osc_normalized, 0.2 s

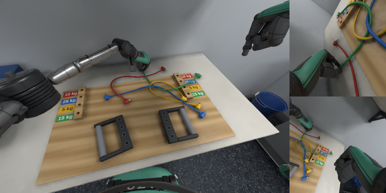R 411 -321 266, -1 0 -100, 100 0 -1, 0, tips 21 44 80, 18 48 125, 6 43 74, -10 40 66, -22 38 60. L 664 -29 16, 33 9 -94, -28 96 -1, 0, tips 15 -38 125, 16 -58 126, 6 -43 74, -10 -40 66, -22 -39 59. Base. Camera 135 -6 436, 61 -5 -79, -7 -100 1

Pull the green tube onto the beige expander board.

[0.000, 0.000, 0.000, 0.000, 0.000, 0.000, 1.00, 0.000, 0.000, 0.000, 0.000, 0.000, 0.000, 0.000, 0.000, 0.000, 0.000, 0.000, 0.000, 0.000, 0.000, 0.000, -0.012, 0.016, 0.069, -0.004, -0.002, 0.085, 1.00, 0.001, -0.006, 0.000, 0.000, 0.006, 0.000, 0.000, 0.000, 0.000, 0.000, 0.000, 0.000, 0.000, 0.000, 0.000, 0.000, 0.000, 0.000]
